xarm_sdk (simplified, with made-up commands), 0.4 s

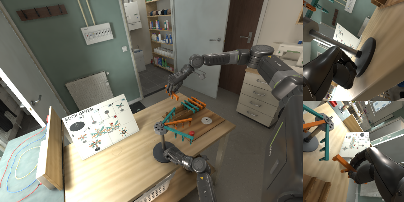R 544 -288 305, 35 -5 -94, 51 85 14, 7, tips 15 36 123, 23 58 125, 6 58 125, -10 43 56, -22 42 51. L 459 -29 20, 63 23 -74, -75 41 -52, 0, tips 21 -44 80, 17 -51 125, 6 -43 75, -10 -40 66, -22 -38 60. Base. Camera 168 351 758, 55 -62 -56, -81 -57 -15
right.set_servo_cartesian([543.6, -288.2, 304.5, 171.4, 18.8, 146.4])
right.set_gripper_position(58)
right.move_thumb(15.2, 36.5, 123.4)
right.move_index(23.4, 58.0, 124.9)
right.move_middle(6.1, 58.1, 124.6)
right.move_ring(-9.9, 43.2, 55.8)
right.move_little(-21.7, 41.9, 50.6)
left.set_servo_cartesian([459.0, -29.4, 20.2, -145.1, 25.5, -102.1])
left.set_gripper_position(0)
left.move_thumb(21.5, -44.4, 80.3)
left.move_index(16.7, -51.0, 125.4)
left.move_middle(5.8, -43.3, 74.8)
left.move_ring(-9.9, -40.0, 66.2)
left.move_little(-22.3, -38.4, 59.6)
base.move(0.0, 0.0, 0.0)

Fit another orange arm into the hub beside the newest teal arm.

right.set_servo_cartesian([554.9, -184.9, 305.9, 167.7, 21.7, 138.7])
right.set_gripper_position(0)
right.move_thumb(16.7, 53.0, 116.9)
right.move_index(22.3, 49.1, 122.0)
right.move_middle(5.6, 49.6, 120.6)
right.move_ring(-10.3, 42.8, 55.8)
right.move_little(-21.3, 41.9, 50.5)
left.set_servo_cartesian([458.1, -27.7, 11.7, -146.2, 25.6, -102.6])
left.move_thumb(21.4, -44.5, 80.4)
left.move_index(17.7, -47.5, 123.2)
left.move_middle(5.7, -43.3, 75.6)
left.move_ring(-10.1, -40.2, 65.9)
left.move_little(-22.3, -38.4, 59.5)
base.move(-0.1, -0.1, 0.0)
